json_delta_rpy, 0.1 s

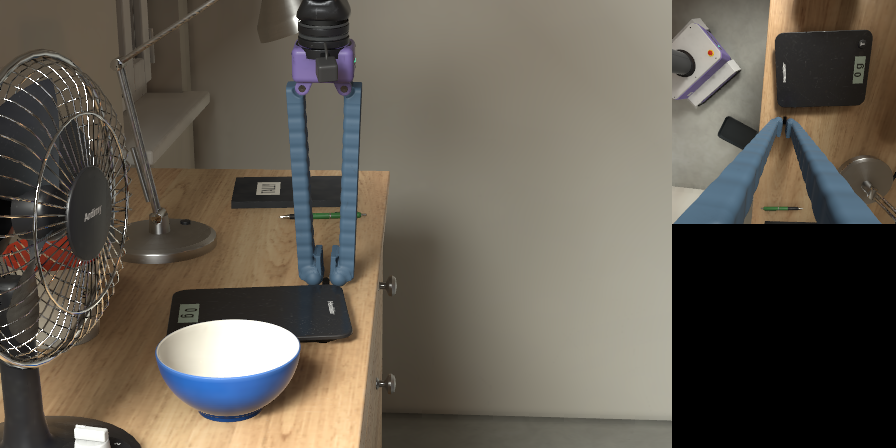R 450 -695 26, -8 -9 -99, 71 -70 1, 8. Camera 1371 399 539, -62 -72 -30, -76 65 -1

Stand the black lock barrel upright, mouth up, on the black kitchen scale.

{"arm": {"position": {"x": -0.1, "y": 0.1, "z": 3.0}, "grip": 0.02}}
